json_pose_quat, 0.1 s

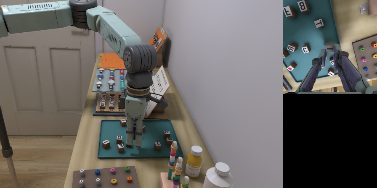R 774 15 55, 0 0 -100, 13 -99 0, 18. Base. Camera 942 -554 493, -24 86 -44, 95 30 6
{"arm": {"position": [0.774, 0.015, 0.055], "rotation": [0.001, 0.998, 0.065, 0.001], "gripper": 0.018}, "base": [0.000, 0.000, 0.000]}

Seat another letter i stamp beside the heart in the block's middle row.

{"arm": {"position": [0.763, 0.030, 0.064], "rotation": [0.001, 1.000, 0.025, 0.001], "gripper": 0.010}}
